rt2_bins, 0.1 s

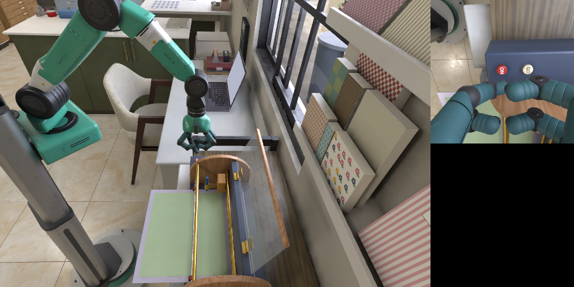R 360 -404 137, -9 -8 -99, 71 -71 -1, 0, tips 0 0 147, 18 11 108, -18 11 108, -18 -11 109. Camera -83 -887 746, 56 50 -66, 69 -73 3

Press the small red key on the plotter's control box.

0 128 128 122 128 128 128 255 128 128 128 128 128 128 128 128 128 128 128 128
